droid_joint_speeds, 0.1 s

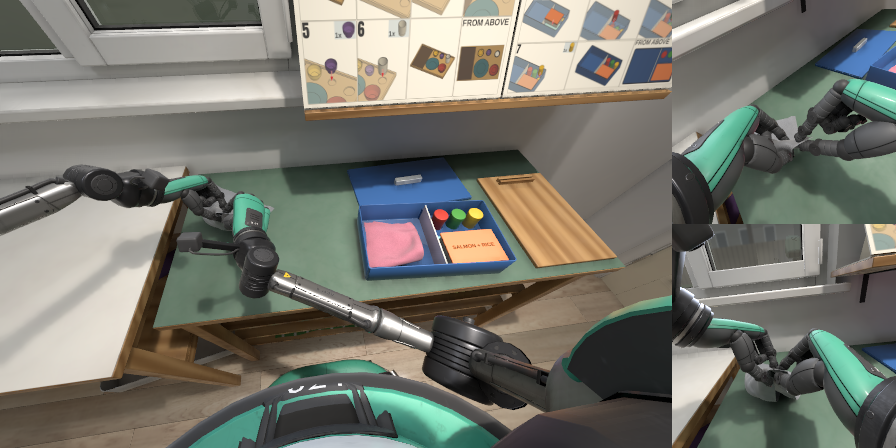R joints 23 2 -61 97 -43 -55 108, 478 176 149, 51 61 -60, 86 -35 37, 0, tips 15 37 124, 17 48 125, 6 45 63, -10 43 56, -22 42 51. L joints 64 68 -77 103 89 -38 13, 497 201 125, -15 -34 -93, -93 37 1, 0, tips 15 -37 124, 17 -58 125, 6 -45 66, -10 -41 58, -21 -40 53. Torso joints 283. Base. Head -8 49. Camera 113 -11 568, 58 -9 -81, -14 -99 1

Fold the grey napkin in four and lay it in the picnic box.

[0.00, 0.00, 0.00, 0.00, 0.00, 0.00, 0.00, 1.00, 0.000, 0.000, 0.000, 0.000, 0.000, 0.000, 0.000, 0.000, 0.000, 0.000, 0.000, 0.000, 0.000, 0.000, 0.000, 0.00, 0.00, 0.00, 0.00, 0.00, 0.00, 0.00, 0.77, -0.005, 0.012, -0.001, 0.000, -0.010, -0.004, 0.000, 0.000, 0.000, 0.000, 0.000, 0.000, 0.001, 0.007, 0.016, 0.000, 0.000, 0.000, 0.00, 0.00, 0.00]
